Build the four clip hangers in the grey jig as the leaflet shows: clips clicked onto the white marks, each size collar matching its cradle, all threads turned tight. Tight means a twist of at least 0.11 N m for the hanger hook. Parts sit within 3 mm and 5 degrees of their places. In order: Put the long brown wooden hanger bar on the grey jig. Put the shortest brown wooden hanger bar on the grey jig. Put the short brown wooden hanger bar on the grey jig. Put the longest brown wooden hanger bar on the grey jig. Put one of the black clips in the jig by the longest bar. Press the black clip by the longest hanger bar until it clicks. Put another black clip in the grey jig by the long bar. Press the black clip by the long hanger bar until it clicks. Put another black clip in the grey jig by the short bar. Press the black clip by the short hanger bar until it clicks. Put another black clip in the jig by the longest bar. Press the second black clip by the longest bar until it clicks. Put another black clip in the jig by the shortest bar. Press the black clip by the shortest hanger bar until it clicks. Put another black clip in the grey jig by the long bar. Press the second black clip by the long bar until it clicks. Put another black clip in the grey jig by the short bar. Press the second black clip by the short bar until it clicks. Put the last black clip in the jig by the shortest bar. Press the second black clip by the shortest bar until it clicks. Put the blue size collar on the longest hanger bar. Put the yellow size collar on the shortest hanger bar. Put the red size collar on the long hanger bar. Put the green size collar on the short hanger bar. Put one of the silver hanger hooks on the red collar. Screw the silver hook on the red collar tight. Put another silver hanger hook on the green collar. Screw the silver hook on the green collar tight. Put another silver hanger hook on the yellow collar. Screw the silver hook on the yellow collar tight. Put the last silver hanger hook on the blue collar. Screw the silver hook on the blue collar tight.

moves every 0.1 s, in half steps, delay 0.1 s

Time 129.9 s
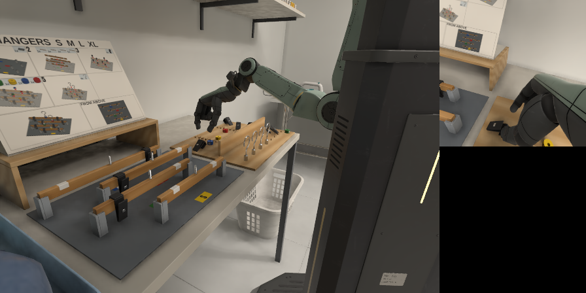C521 R488565472475591467419500559020t519529649i520583650m508552590r487549579e584535414

hold
R499510497
R496528492
R493542489
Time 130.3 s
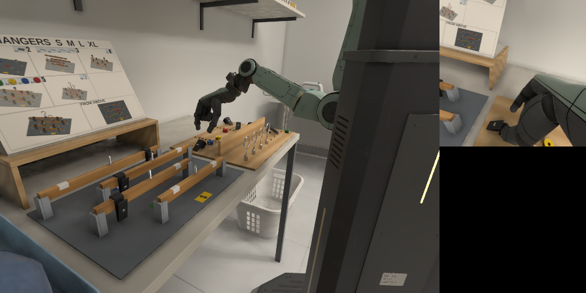C521 R488567472475591467419500559020t519529649i520583650m508552590r487549579e584535413

R493544489
R494540492502502501500
R495532494
R497522495
